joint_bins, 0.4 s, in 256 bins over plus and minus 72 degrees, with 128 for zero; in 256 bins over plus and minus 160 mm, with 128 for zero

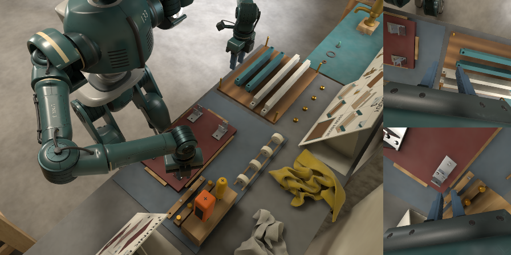R joints 86 35 -98 99 -94 80 -77, 457 -130 95, -1 1 -100, 62 79 0, 18. L joints 98 82 -93 131 95 -93 50, 324 314 195, 0 -2 -100, -1 100 -2, 40. Torso joints 400. Base. Camera 754 -457 963, -37 45 -81, 75 66 2

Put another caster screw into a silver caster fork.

122 132 125 114 125 121 84 42 128 128 128 128 128 128 128 92 128 128 128 128
